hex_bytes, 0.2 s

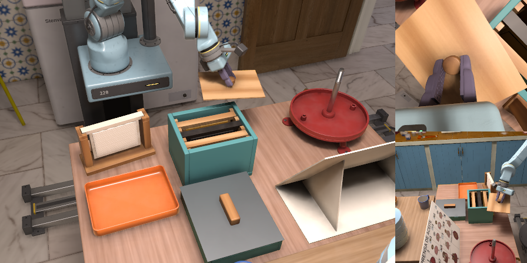R 105 674 962, 51 84 -18, -31 -1 -95, 23. Base. Camera 878, 1 67 74, 100 -2 0

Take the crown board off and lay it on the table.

7DF5DF8DB7DA80283DD02800800800
